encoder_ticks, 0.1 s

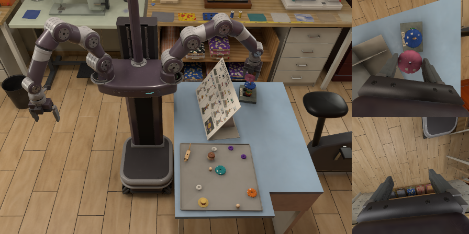R joints 43 14 25 103 0 38 -43, 322 -431 249, 0 0 -100, 0 100 0, 94. L joints 99 36 19 80 -14 40 -115, -50 662 211, -16 8 -98, 43 90 0, 63. Torso joints 803. Base. Camera 1305 184 1374, -66 2 -75, 1 100 1
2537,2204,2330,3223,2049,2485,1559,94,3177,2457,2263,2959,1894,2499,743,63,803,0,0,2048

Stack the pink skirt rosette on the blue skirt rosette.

2536,2204,2330,3224,2048,2484,1560,94,3195,2489,2258,2930,1891,2493,727,53,803,0,0,2048
